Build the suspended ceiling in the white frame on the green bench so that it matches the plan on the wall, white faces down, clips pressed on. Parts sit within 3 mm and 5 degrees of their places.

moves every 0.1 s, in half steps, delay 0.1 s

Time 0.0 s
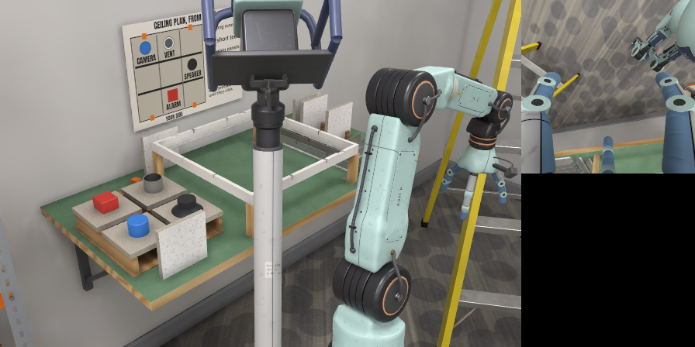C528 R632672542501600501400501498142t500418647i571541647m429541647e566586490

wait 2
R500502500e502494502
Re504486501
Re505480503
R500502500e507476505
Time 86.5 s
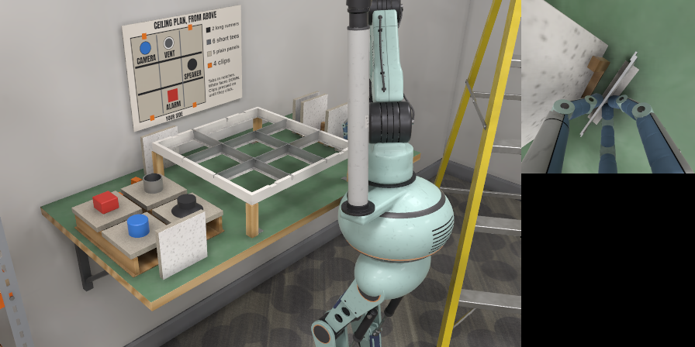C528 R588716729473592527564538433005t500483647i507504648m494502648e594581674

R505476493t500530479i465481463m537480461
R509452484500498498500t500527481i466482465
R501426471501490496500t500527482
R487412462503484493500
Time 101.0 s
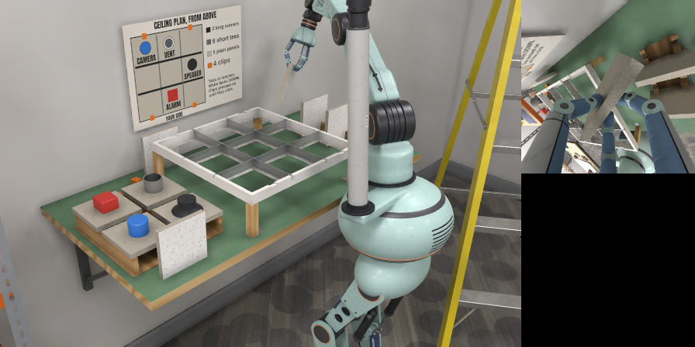C528 R534651756467591476592526471021t500483647i517510647m484510646e573599687

hold
R483488474498478521500
R465476449497454541500
R459478440498448549500
R455488439499450551500
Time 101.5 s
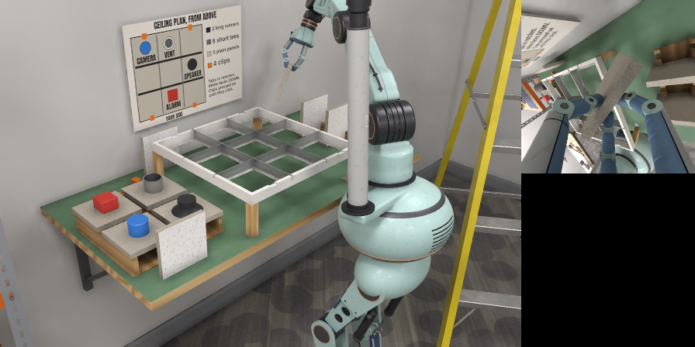C528 R529648749456584467590543490021t500483647i517510647m484510646e574596685

R449508440499452555500
R445526439502454557500
R442544437504458560500
R443554439504464558500
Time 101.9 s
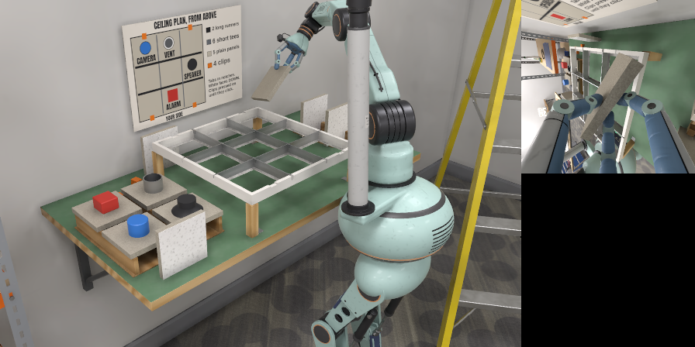C528 R517650735442563449564574519021t500483647i517510647m484510646e572596684

R453562451504472548500
R467564465504482536500
R484554480501490520500
R495542493
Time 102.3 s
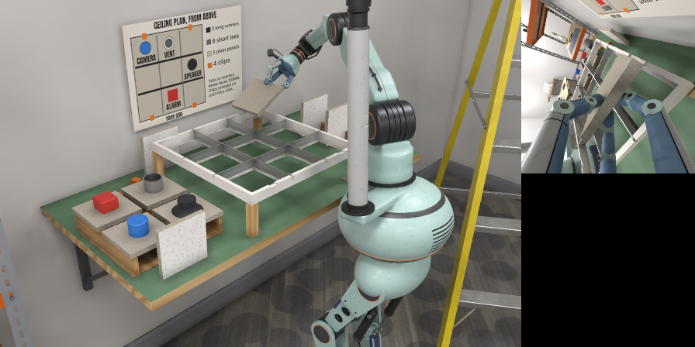C528 R508663726435545439533589531021t500483647i517510647m484510646e568601687

R498522498
hold
R500500500
hold
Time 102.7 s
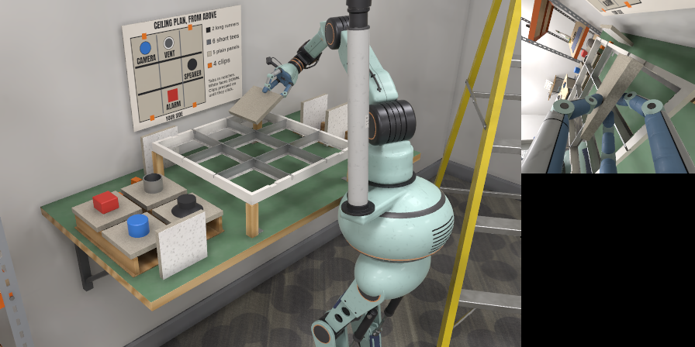C528 R508667725435544438532590531021t500483647i517510647m484510646e568603687

hold
R503526504496498503500
R503552508494496503500
R503558508492498503500
R500546502493500505500
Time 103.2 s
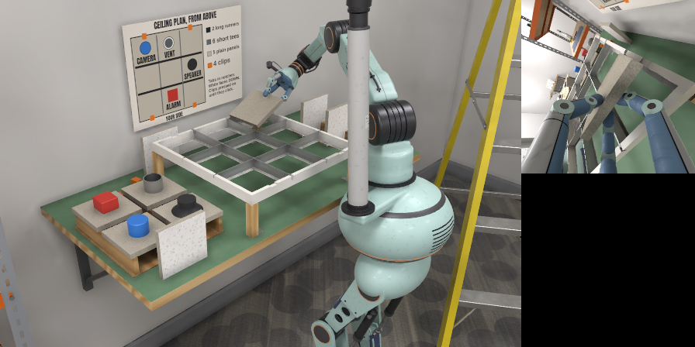C528 R508673726435542437530591529021t500483647i517510647m484510646e568608690

R500534498495500507500
R500526498497500505500
R500514498
hold
